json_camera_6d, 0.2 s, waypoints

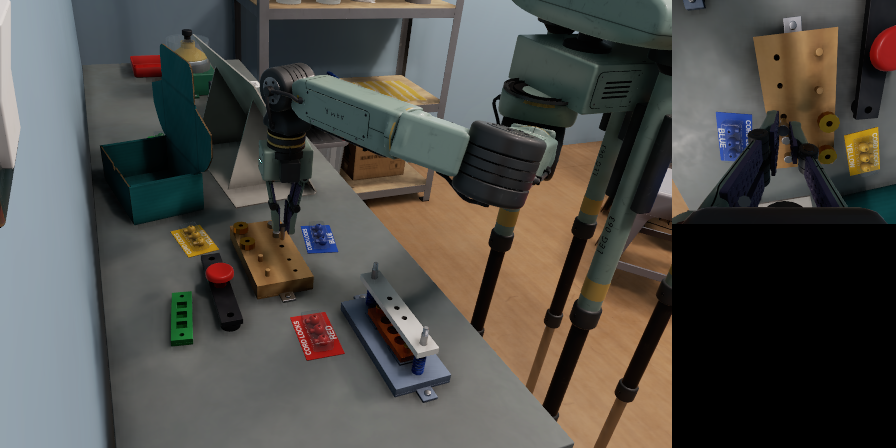R -96 -6 1023, -9 85 52, -96 7 -27, 11. Base. Camera 611, 7 -86 -51
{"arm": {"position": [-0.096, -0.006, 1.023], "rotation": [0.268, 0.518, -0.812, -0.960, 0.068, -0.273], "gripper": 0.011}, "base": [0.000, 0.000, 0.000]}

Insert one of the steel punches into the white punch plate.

{"arm": {"position": [-0.081, -0.029, 0.994], "rotation": [0.262, 0.520, -0.813, -0.949, -0.016, -0.316], "gripper": 0.000}, "base": [0.000, 0.000, 0.000]}
